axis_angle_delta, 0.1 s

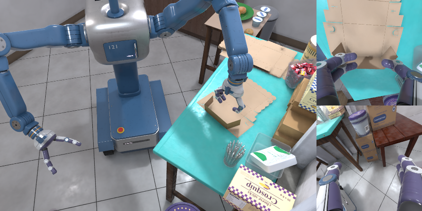R 590 -300 677, 59 65 -48, 63 -74 -24, 126, tips 0 -75 146, 12 74 147, -12 74 147. L 533 425 791, 3 1 -100, 88 47 3, 51, tips 0 35 131, 12 -33 132, -12 -33 133. Camera 1124 27 1618, -61 9 -78, 17 98 -2

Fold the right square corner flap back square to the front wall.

right position: 0.0 0.0 0.0; rotation: 0.26 -0.89 0.39 0.2
left position: 4.0 2.2 -0.5; rotation: 0.47 -0.88 -0.02 9.0; gripper: 5.1; thumb: 0.0 0.0 0.0; index: 0.0 0.0 0.0; middle: 0.0 0.0 0.0
